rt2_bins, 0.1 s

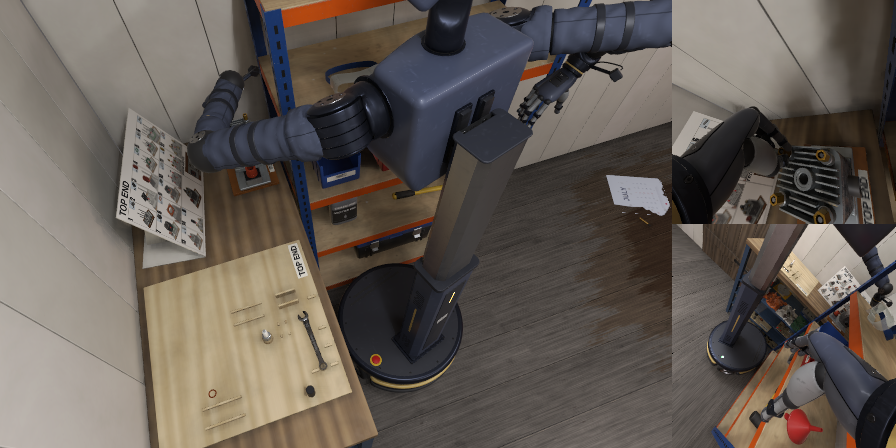R 19 -468 242, 0 1 -100, 13 99 0, 96, tips 15 -12 123, 21 106 124, 4 106 125, -13 107 122, -28 104 102. L 655 263 188, 0 0 -100, -97 -26 0, 0, tips 5 -36 123, 17 -50 124, 7 -45 69, -10 -41 62, -22 -41 56. Base. Camera -420 559 1135, 47 -30 -83, -58 -81 -4

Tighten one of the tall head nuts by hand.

0 129 128 128 128 128 128 0 128 128 128 128 128 128 128 128 128 128 128 128 128 128 128 128 128 128 128 128 128 255 127 134 130 128 122 130 128 128 128 128 128 128 128 128 128 128 128 128
